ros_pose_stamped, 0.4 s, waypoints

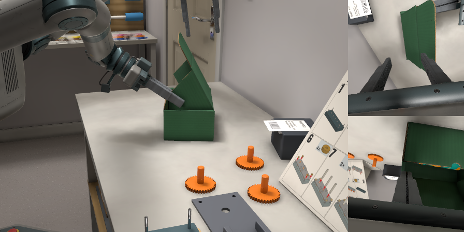R 607 141 118, 81 19 -56, -23 97 1, 2. L 641 280 300, 13 3 -99, -96 -25 -13, 75. Base. Camera 888 -934 501, -25 90 -36, 96 27 1
right_pose: {position: {x: 0.6073, y: 0.1413, z: 0.1184}, orientation: {x: -0.099, y: 0.876, z: 0.056, w: 0.468}}
right_gripper: {position: 0.0023}
left_pose: {position: {x: 0.6410, y: 0.2799, z: 0.2998}, orientation: {x: -0.789, y: 0.610, z: -0.042, w: 0.052}}
left_gripper: {position: 0.0749}
base: {forward: 0.0000, left: 0.0000, turn_left: 0.000}

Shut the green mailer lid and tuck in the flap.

right_pose: {position: {x: 0.6080, y: 0.1413, z: 0.1173}, orientation: {x: -0.101, y: 0.878, z: 0.055, w: 0.465}}
right_gripper: {position: 0.0000}
left_pose: {position: {x: 0.6221, y: 0.2756, z: 0.2751}, orientation: {x: -0.788, y: 0.615, z: -0.021, w: 0.025}}
base: {forward: 0.0001, left: -0.0002, turn_left: 0.000}
